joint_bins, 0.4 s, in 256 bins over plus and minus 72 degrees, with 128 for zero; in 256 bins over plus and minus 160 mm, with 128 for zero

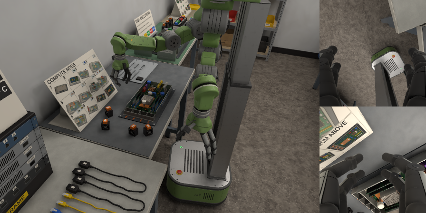R joints -28 24 33 44 135 127 -63, 552 52 104, 0 1 -100, -70 -72 0, 34, tips 18 -25 146, 18 25 147, -18 24 147, -18 -25 147. L joints 85 -15 76 55 68 -157 127, 114 602 183, 0 0 -100, 81 -58 0, 126, tips 18 74 147, 18 -74 147, -18 -74 147, -18 74 147. Torso joints 757. Base. Camera 191 1332 863, 8 -81 -58, -99 -13 4

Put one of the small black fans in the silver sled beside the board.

128 127 129 129 128 129 127 68 128 128 128 128 128 128 128 128 128 128 128 128 128 126 130 129 129 127 128 255 128 128 128 128 128 128 128 128 128 128 128 128 128 142 197 128
